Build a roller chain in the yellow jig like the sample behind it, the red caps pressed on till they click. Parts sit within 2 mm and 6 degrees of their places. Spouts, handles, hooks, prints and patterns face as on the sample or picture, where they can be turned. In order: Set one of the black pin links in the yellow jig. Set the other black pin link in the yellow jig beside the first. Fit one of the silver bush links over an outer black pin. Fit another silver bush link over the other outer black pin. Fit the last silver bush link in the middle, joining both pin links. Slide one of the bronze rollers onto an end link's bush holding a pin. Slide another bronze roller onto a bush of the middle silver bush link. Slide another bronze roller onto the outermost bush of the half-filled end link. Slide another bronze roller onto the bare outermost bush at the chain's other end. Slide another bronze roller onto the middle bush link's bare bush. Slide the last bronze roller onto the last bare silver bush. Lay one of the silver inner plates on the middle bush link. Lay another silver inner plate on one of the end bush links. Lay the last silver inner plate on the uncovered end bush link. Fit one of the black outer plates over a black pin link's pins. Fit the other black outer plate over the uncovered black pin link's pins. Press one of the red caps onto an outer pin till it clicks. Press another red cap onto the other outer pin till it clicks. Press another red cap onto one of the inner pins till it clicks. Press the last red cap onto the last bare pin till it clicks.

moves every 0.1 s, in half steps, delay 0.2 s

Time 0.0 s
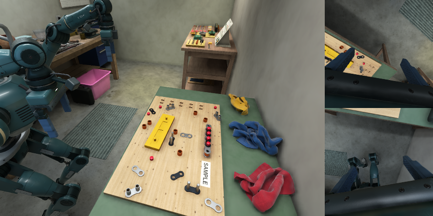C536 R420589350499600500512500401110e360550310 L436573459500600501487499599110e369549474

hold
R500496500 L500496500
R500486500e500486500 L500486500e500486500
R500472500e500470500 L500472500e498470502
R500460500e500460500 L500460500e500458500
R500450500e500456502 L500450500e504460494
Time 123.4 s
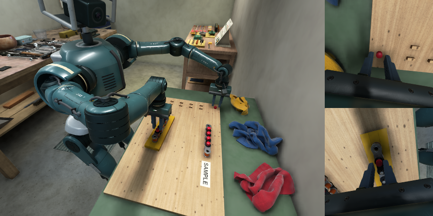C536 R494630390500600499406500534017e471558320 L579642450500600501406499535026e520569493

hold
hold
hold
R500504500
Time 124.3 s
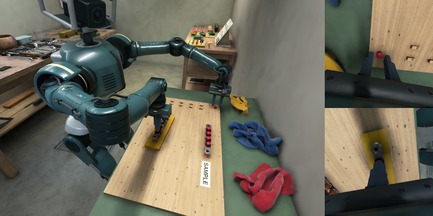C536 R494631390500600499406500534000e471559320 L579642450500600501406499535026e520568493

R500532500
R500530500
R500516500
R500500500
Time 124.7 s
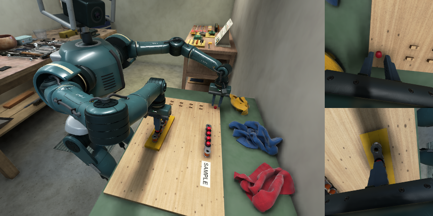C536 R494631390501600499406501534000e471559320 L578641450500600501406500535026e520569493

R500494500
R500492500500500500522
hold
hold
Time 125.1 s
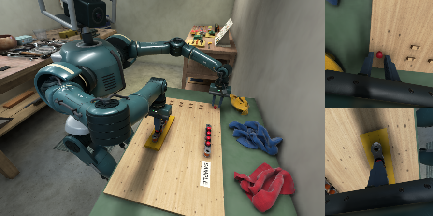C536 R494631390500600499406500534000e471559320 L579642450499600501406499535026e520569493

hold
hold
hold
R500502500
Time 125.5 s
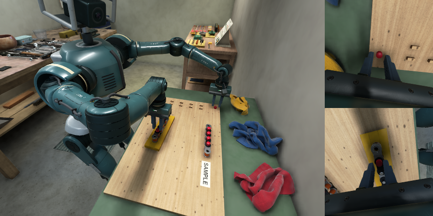C536 R494630390500600499406500534022e471559320 L579642450500600501406499535026e520568493

R500510500
R500518500
R500516500
R500510500
hold
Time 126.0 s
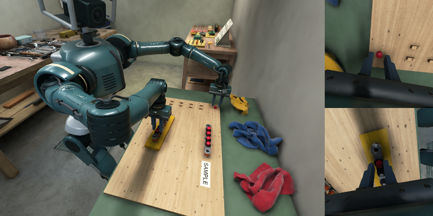C536 R494633390500600499406500534022e471560321 L579642450500600501406499535026e520569493

R500502500
R500500500500500500478
hold
hold
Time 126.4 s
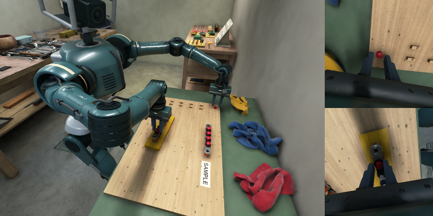C536 R494633390500600499406500534019e471561321 L579642450500600501406499535026e520569493

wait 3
R500498500 L498502500
R500496500 L498508500
R500494500 L498516502
L498520502
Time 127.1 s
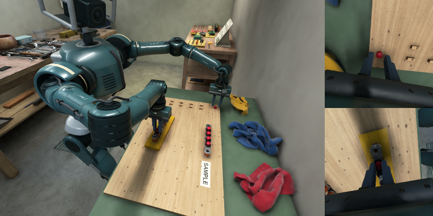C536 R494633390500600499406500534015e471561321 L579642450500600501406499535026e520569493

L500518500
L500510500
L500504500
hold
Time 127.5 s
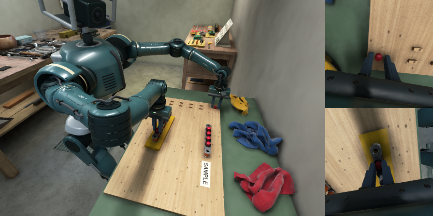C536 R494633390499600498406500534015e471560321 L578646451499600501406499535026e520571493

L500500500
hold
hold
R500502500
R500504500502500498510 L500500500500500500474
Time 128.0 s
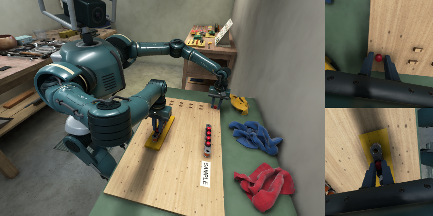C536 R494633390500600499406500534015e471560321 L578646451500600501406499535026e520571493

R500504500502500498507
R500502500500500500500
hold
R500498500 L500498500
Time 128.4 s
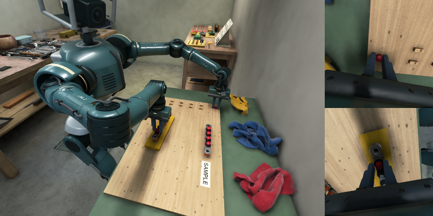C536 R494634390500600499406501534022e471561320 L578646451500600501406499535015e520571493

R500488500 L498488498
R500476498 L492476494
R501466488 L469464484
R503462476 L446462469e491456525
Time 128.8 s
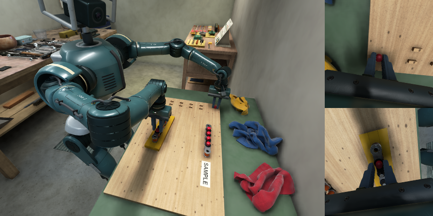C536 R494631390500600499406500534022e471560320 L578643450500600501406499535015e520569493

R506462460 L428464458
R507466448500500500518 L417470452
R511470439e452488463 L413478449
R511474439e454492466 L413480449
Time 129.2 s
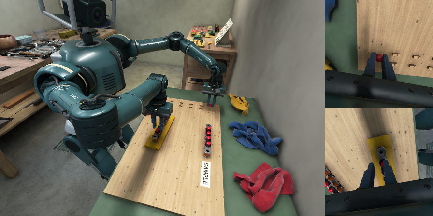C536 R495623382500600499406501534028e464557314 L563636442500600501406500535015e518560498

R511476437e454496468 L411482447
R511478435500500500500e454500470 L411482447
R511478435e454500472 L411484447
R511480435 L411484447
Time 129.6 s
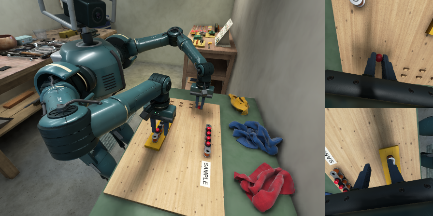C536 R498618368500600499406500534040e454556307 L545632431500600501406500534015e517555497

R511482437500500500500 L409484449
R511484439 L411482449
R511486443 L411484449
R509490447 L411486449
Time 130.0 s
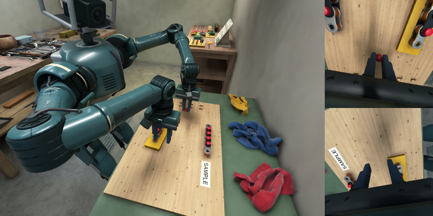C536 R500614355500600500406500534040e445557303 L526628420500600501406500534015e517550491

R508494456 L417490452e493478448
R508498462500500500500 L426494456
R506502468 L438502463
R505506474 L450508471
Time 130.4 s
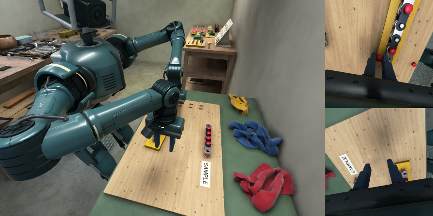C536 R502612345500600500406500534040e441558301 L508626410500600501406500534015e516546480

R503510482 L467514480
R501512490 L481516487
R502512496 L492516494
R502510498 L496512498
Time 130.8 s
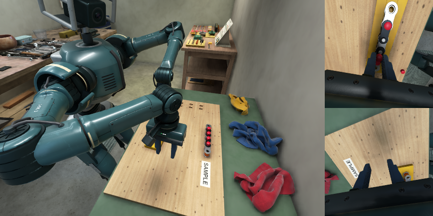C536 R502614341500600500406500534040e439560300 L500629405500600501406499534015e515547473

R500508500 L500508500
L500504500
hold
R500500500
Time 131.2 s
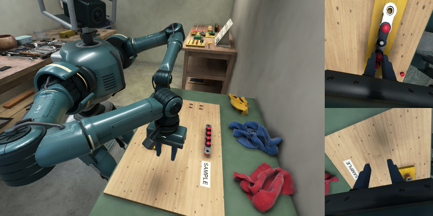C536 R503616341500600500406500534040e439560300 L500630405500600501406499534015e515548473

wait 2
L500502502
L500504502
L500506500
L500508500
L500510500
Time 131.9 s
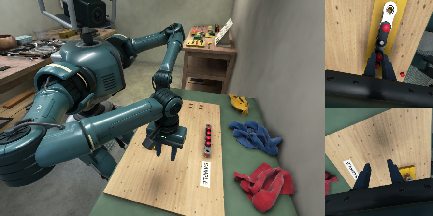C536 R503616341500600500406500534040e439560300 L500631405500600501406499534015e516548473

L500510500
L500510500
L500514500
hold
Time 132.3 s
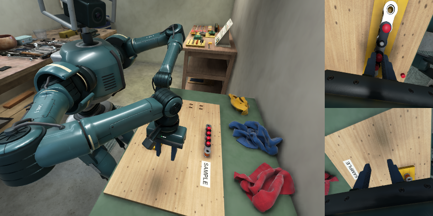C536 R502616341500600500406500534040e439560300 L500632405500600501406500534015e516548472

hold
hold
L500504500500500500510
L500504500500500500507
hold
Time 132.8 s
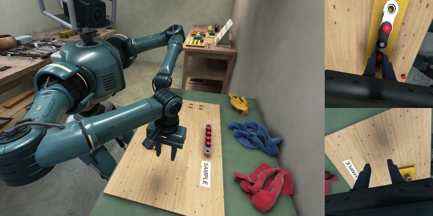C536 R502616341500600500406500534040e439560300 L500634405500600501406499534017e516549472

hold
L500492500
L500480500
L500476500
L500484500
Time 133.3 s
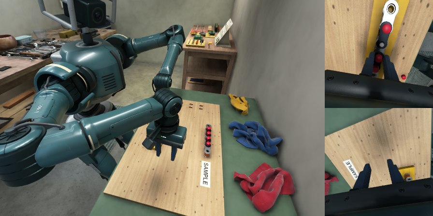C536 R503616341500600500406500534040e439560300 L500633405500600501406499534022e516549472

L500494500
hold
L500500500500500500478
hold
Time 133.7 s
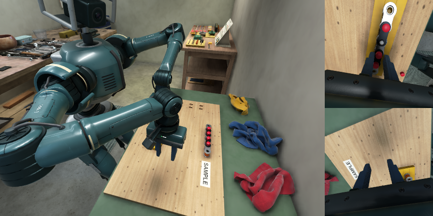C536 R503616341500600500406500534040e439560300 L500630405500600501406500534022e515548473

hold
hold
hold
hold
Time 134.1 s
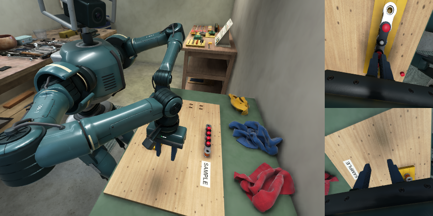C536 R503616341500600500406500534040e439560300 L500630405500600501406500534000e515548473

hold
L500502500
L500506500
L500514500
L500518500
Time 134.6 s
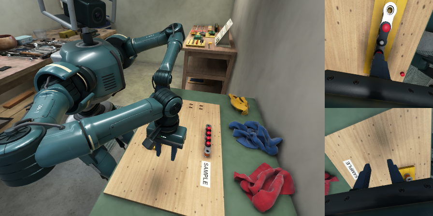C536 R503616341500600500406500534040e439560300 L500631405500600501406500534000e516548473

L500526500
L500532500
L500534500
hold
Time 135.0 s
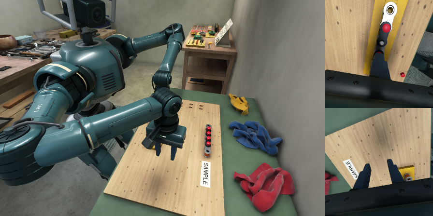C536 R502616341500600500406500534040e439560300 L500631405501600500406500534000e516548473

L500518500
L500504500
L500498500
L500496500500500500522
hold
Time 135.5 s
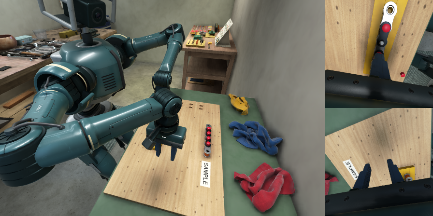C536 R503616341500600500406500534040e439560300 L500631405500600501406499534000e516548473

hold
hold
hold
hold
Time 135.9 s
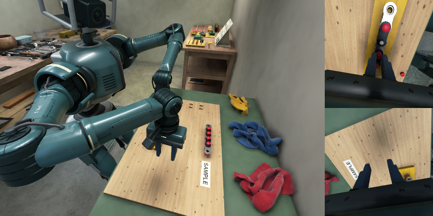C536 R503616341500600500406500534040e439560300 L500630405500600501406500534022e516548473

hold
L500510500
L500518500
L500518500
L500510500
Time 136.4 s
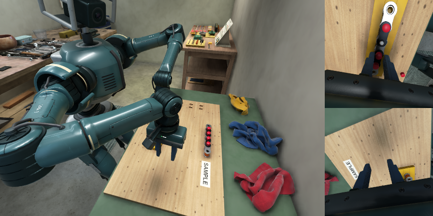C536 R503616341500600500406500534040e439560300 L500632405500600501406499534022e516549472

L500504500
hold
L500502500500500500478
Le498494498
L500500500
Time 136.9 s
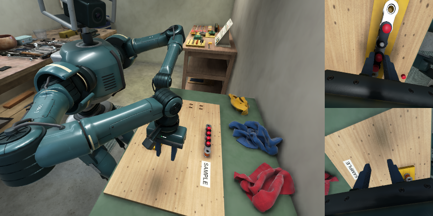C536 R503616341500600500406500534040e439560300 L500634405500600501406500534022e516550472

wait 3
L500498500
L500496500
L500494500
hold
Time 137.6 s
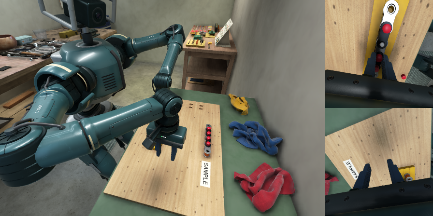C536 R503616341500600500406500534040e439560300 L500634405500600501406500534015e516549472

hold
hold
L500500500
L500504500500500500510
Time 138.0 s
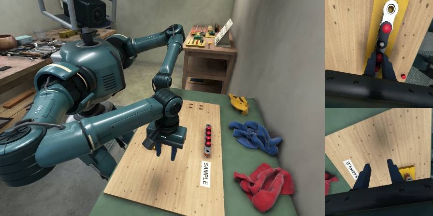C536 R503616341500600500406500534040e439560300 L500633405500600501406499534015e516549472

L500504500500500500507
hold
hold
L498498502
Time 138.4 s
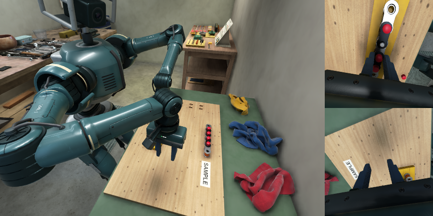C536 R503616341500600500406500534040e439560300 L500634405500600501406500534022e516549472

L498486502
L496474504
L481472527
L465478554
L452494575
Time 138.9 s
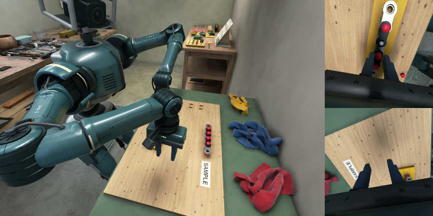C536 R503616341500600500406500534040e439560300 L499630406500600501406500534022e515546475

L446514583500500500504
L448528581
L452532575e500498536
L461532558500500502500e501502524
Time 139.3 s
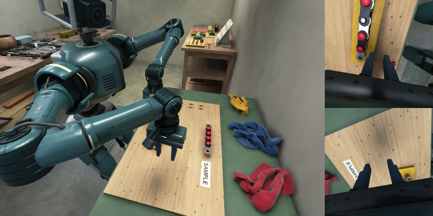C536 R502616341500600500406500534040e439560300 L489630422500600501406500535026e515544486

L470532544
L481530527
L489526515
L496520506
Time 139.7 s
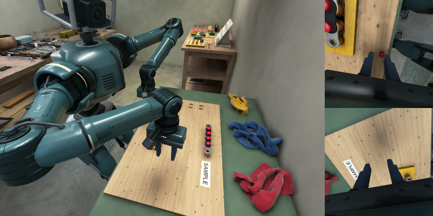C536 R503616341500600500406500534040e439560300 L481637433500600500406499535026e515546489

L498514502
L500508500
L500504500
hold
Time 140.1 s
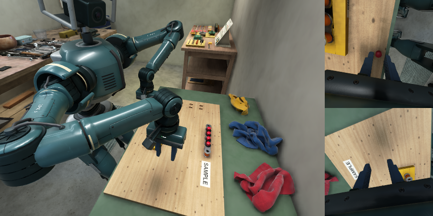C536 R503616341500600500406500534040e439560300 L480641435499600501406499535026e516548488

hold
L502502500
L502508500
L502516500
L500520500
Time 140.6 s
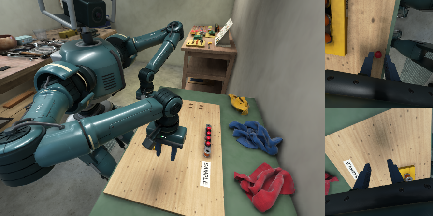C536 R503616341500600500406500534040e439560300 L480642435499600501406499535026e517548488

L500516500
L500510500
hold
hold
